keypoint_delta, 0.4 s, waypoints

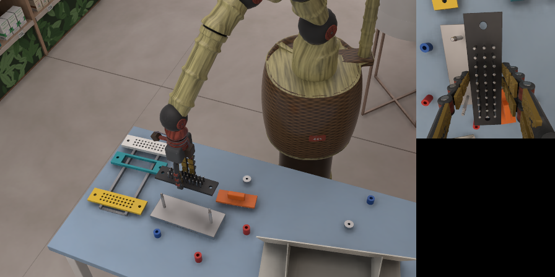R -185 1345 1107, 0 100 1, 40 -1 92, 55. Base. Camera 1489, -6 72 69, 100 8 0

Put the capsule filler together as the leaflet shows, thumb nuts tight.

R513506494503500506499500494 B500500500
